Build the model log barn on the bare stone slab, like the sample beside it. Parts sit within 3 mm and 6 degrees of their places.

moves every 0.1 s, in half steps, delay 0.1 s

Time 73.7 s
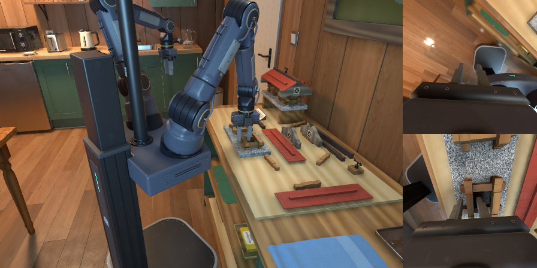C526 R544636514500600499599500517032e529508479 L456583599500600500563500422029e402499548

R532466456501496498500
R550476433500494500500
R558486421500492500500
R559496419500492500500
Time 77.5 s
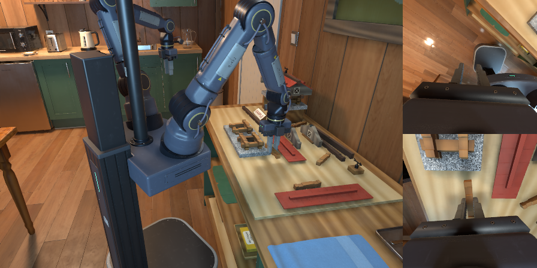C526 R567630484501600500596499526015e532506455 L456583599500600500563500422029e402499548

R463472584502504501500
R457490596502504501500
R456500598500504500500
R456506598500504500500e497508573
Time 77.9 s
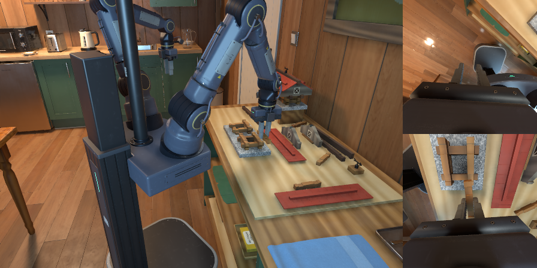C526 R560625502500600500597500524015e531506464 L456583599500600500563500422029e402499548

R453506601500506500500
R454506600
R456506598502504501500
R457506596502504501500
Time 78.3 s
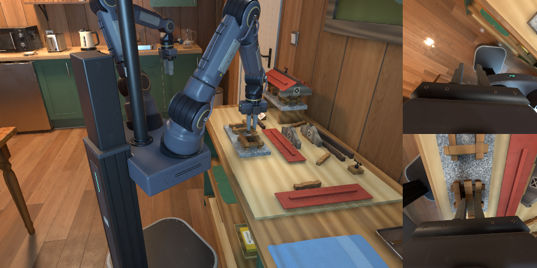C526 R550627523500600499598500521015e529508480 L456583599500600500563500422029e402499548

R458504595502504501500
R463506584500504500500
R469508568
R477510552501502498500
